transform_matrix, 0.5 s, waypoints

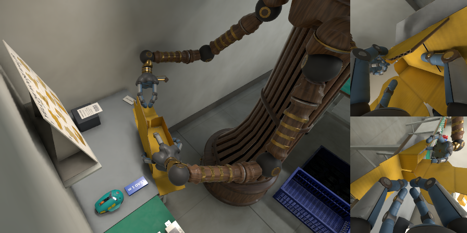R 721 -34 895, 5 86 -50, 72 32 62, 14, tips 0 -17 178, 17 0 179, 0 17 178, -18 0 179. L 679 232 862, 17 -82 -54, -27 49 -83, 96, tips 0 56 179, 79 -3 180, 0 -60 179, -79 7 180. Base. Camera 751 856 1808, -14 -65 -75, -99 14 6
right matrix: -0.691 0.721 0.050 0.721 0.393 0.316 0.863 -0.034 0.607 0.616 -0.502 0.895; gripper: 0.014; thumb: 0.000 -0.017 0.178; index: 0.017 0.000 0.179; middle: 0.000 0.017 0.178; ring: -0.018 0.000 0.179
left matrix: -0.949 -0.268 0.166 0.679 -0.283 0.491 -0.824 0.232 0.140 -0.829 -0.542 0.862; gripper: 0.096; thumb: 0.000 0.056 0.179; index: 0.079 -0.003 0.180; middle: 0.000 -0.060 0.179; ring: -0.079 0.007 0.180
base: 0.000 0.000 0.000

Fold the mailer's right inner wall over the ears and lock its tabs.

right matrix: -0.566 0.780 0.269 0.713 0.558 0.122 0.821 -0.083 0.607 0.614 -0.504 0.869; thumb: 0.000 -0.017 0.179; middle: 0.000 0.017 0.179
left matrix: -0.947 -0.275 0.165 0.678 -0.284 0.477 -0.832 0.230 0.150 -0.835 -0.530 0.855; gripper: 0.122; thumb: 0.000 0.082 0.181; index: 0.074 -0.003 0.180; ring: -0.067 0.008 0.180
